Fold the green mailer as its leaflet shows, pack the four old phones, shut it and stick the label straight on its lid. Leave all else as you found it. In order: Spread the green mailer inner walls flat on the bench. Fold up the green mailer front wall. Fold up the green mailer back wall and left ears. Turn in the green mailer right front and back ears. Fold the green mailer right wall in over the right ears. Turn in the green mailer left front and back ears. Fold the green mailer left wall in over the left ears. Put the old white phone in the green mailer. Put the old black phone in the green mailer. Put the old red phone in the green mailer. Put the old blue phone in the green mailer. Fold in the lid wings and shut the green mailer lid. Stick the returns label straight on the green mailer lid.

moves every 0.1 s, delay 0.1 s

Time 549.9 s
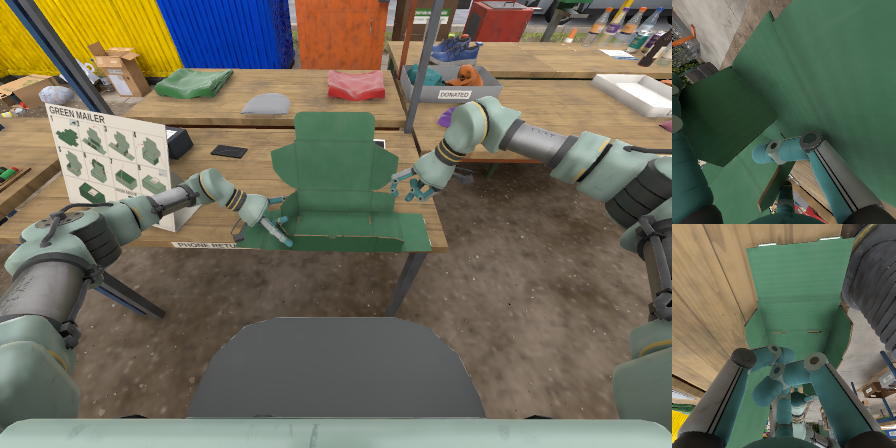C550 R551615367469594509442489419028t500506635i482490595m466520639e611556305 L464643367574567498433574503142t500473616i594447630m407451634e395579306 E500550

R538515497500504499500m496502503
R538515497501504499500m496503503
R535516501501504499500m496503503
R532518508m495503502
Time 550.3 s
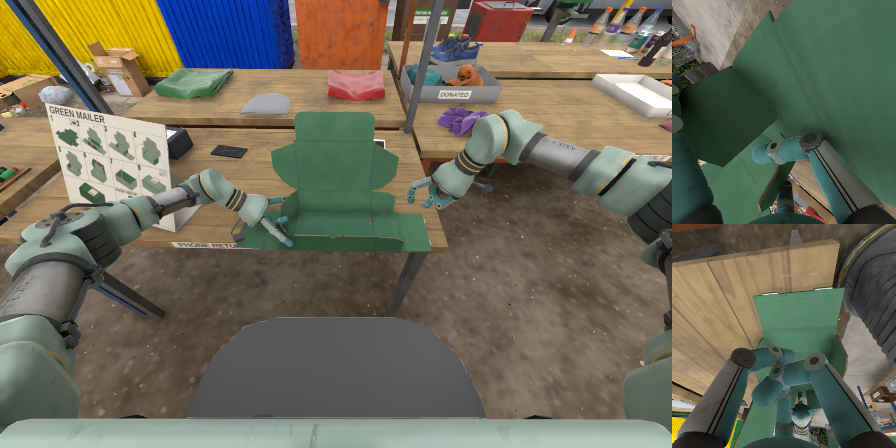C550 R564621366471595511439490422032t500507634i482490595m461523643e617558299 L464643367574567498433574503142t500473616i594447630m407451634e395580306 E500550

R523521517500501499500m495503502
R514523525m495503502
R505523530500499499500m495502502
R501522532m495502502
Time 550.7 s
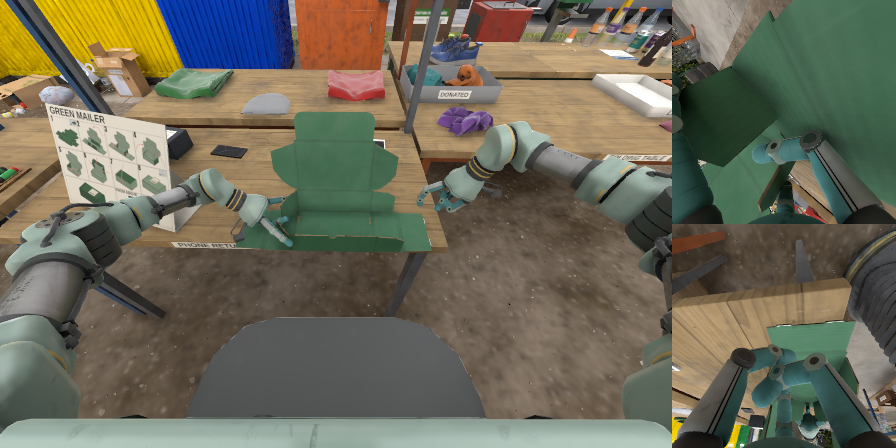C550 R573628372472595512437491423037t500507634i482490595m455527646e616562300 L463643367574567498433574503142t500473616i594447630m407451634e395580306 E500550

R496518534501499499500m495503501
R489513535m495503501
R479507528m495503501
R470502514m495503501
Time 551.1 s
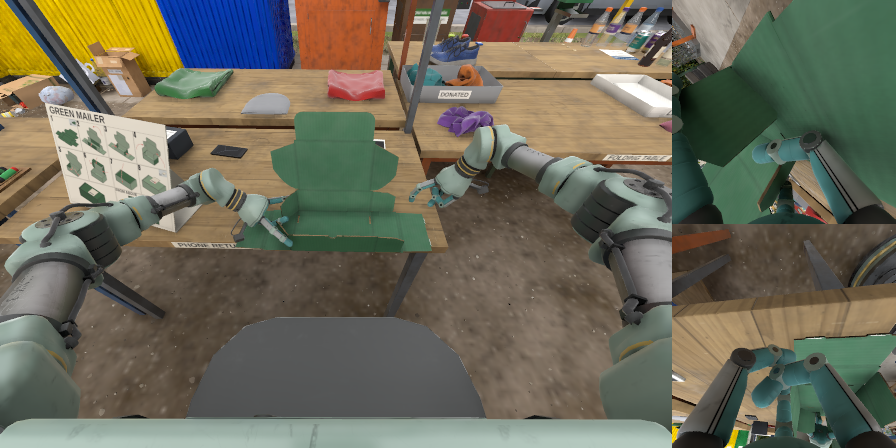C550 R573636384472595511438491422042t500507634i482490595m448530647e603566309 L464643367574567498433574503142t500473616i594447630m407451634e395579306 E500550

R471497494m495503500
R479493474m495503500
R486491461500502500500m495503500
R486491456500504500500m495503500
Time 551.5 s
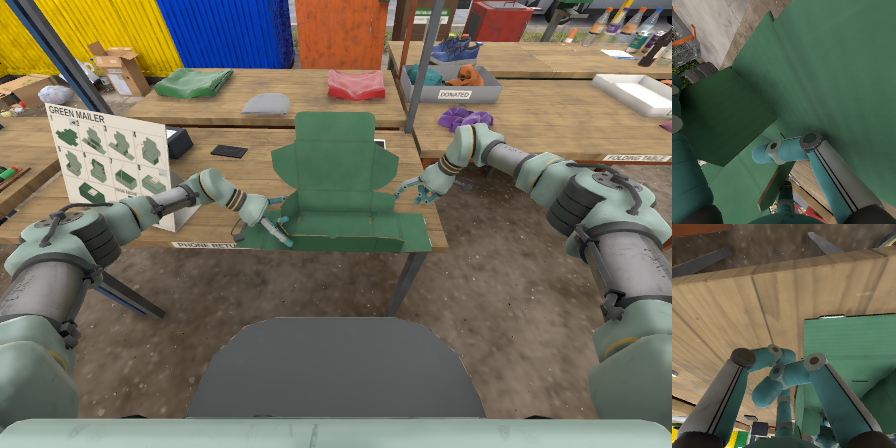C550 R564636385473595512438492422047t500507634i482490595m442534648e600566311 L464643367574567498433574502142t500473616i594447630m407451634e396579306 E500550

R478492459500505501500m496503500
R470493464500505501500m495505499
R462494473501506500500m495506499e501499499
R457496482503509499500m494507498e491499507
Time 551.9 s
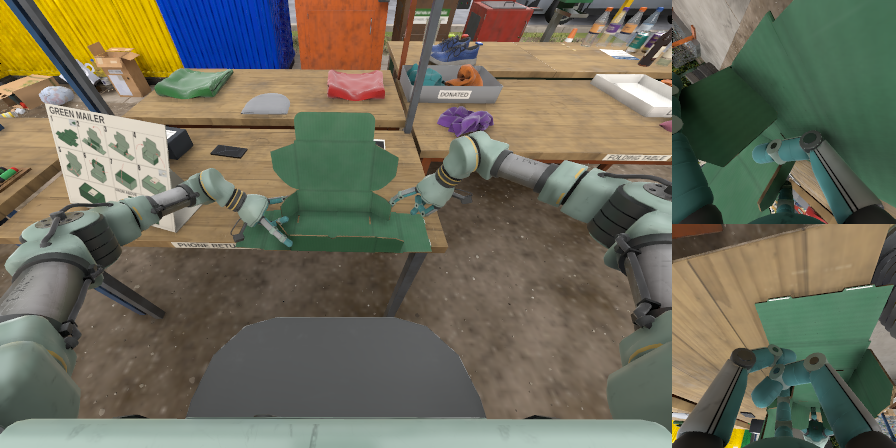C550 R556633371473595514434492426050t500507634i482490595m437536648e610565304 L463643367574567498433574503142t500473616i594447630m407451634e395580306 E500550

R454498493504512499500m493507497
R454502504505514499500m491506496
R460504515505513499500m490504496
R470505524504509499500m490502496
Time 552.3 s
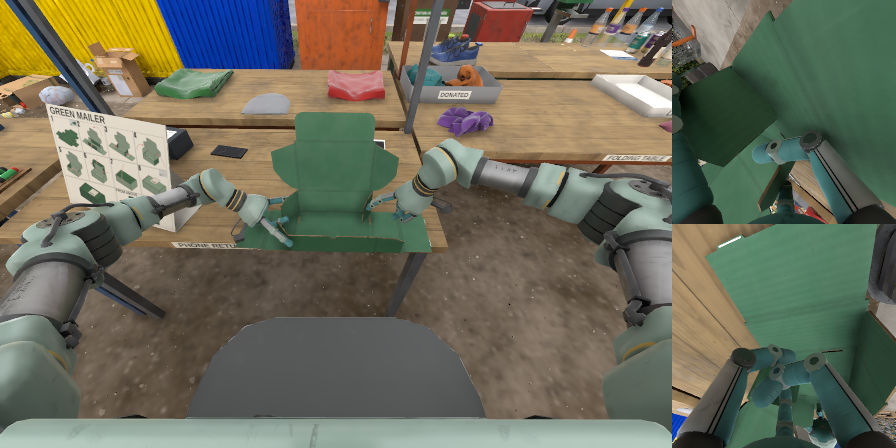C550 R541633368477595521424496435056t500507634i482490595m432542647e606566307 L464643367574567498433574503142t500473616i594447630m407451634e395580306 E500550

R482504524502505499500m492499498
R492502515m496496500
Rm502493503 Li499499501m504498502
Li500499500
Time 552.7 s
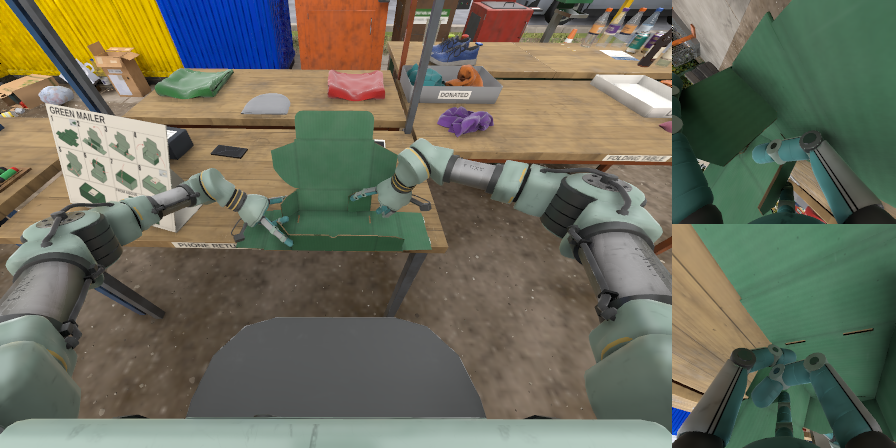C550 R533635375480594526419499441061t500507634i482490595m424544645e597567313 L464643367574567498433574502142t500473616i593446630m405452632e396580306 E500550

Li499500501m506498504
Li498501501
R511498492499498500500
R528494476497493500500
